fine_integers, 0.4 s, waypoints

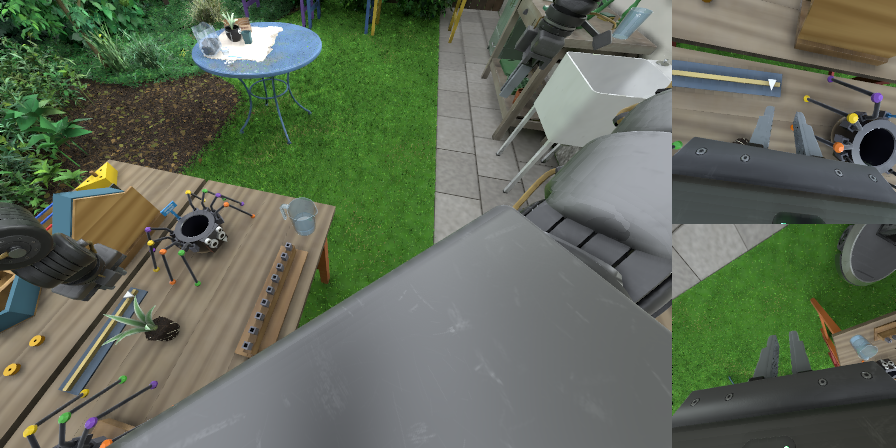R 395 -704 426, 12 7 -99, -54 84 0, 16. L 561 352 162, 31 23 -92, 65 -76 4, 28. Base. Camera 110 -35 717, 46 -28 -84, -51 -86 0
39468,-70371,42640,-8378,28879,570,1617,56117,35198,16208,-27929,-10438,-5806,2798,0,0,0

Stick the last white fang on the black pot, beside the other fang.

39489,-70389,42610,-8378,28885,567,1617,59805,42116,7471,-26969,-11762,-5288,2798,-28,0,-3
